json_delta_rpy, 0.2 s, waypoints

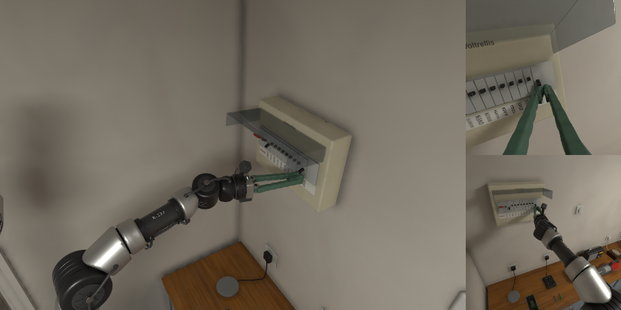R 739 27 1550, 96 -26 -3, -26 -97 1, 0. Camera 233 -470 2064, 43 72 -54, 86 -51 0

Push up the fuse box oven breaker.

{"arm": {"position": {"x": -4.6, "y": -1.0, "z": 20.2}, "rotation": {"roll": -0.1, "pitch": -1.2, "yaw": 0.1}}}
